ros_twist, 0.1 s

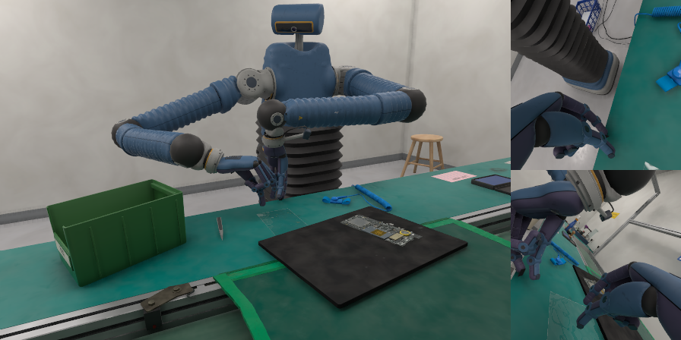R 654 -424 56, 23 45 -86, 39 77 50, 4, tips 15 26 144, 23 57 142, -1 35 83, -12 31 71. L 559 -343 21, 37 -22 -90, 78 -46 43, 3, tips 15 -27 144, 20 -57 142, 1 -34 80, -10 -32 71. Camera 1384 -705 358, -91 32 -28, 34 94 -5

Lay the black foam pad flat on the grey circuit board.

right_twist: {linear: {x: 0.000, y: 0.000, z: 0.000}, angular: {x: 0.00, y: 0.00, z: 0.00}}
right_gripper: {position: 0.004}
right_thumb: {thumb_x: 0.000, thumb_y: 0.000, thumb_z: 0.000}
right_index: {index_x: 0.000, index_y: 0.000, index_z: 0.000}
right_middle: {middle_x: 0.000, middle_y: 0.000, middle_z: 0.000}
right_ring: {ring_x: 0.000, ring_y: 0.000, ring_z: 0.000}
left_twist: {linear: {x: 0.000, y: 0.000, z: 0.000}, angular: {x: 0.00, y: 0.00, z: 0.00}}
left_gripper: {position: 0.003}
left_thumb: {thumb_x: 0.000, thumb_y: -0.014, thumb_z: 0.005}
left_index: {index_x: -0.003, index_y: -0.023, index_z: 0.003}
left_middle: {middle_x: 0.000, middle_y: 0.000, middle_z: 0.000}
left_ring: {ring_x: 0.009, ring_y: -0.001, ring_z: -0.007}
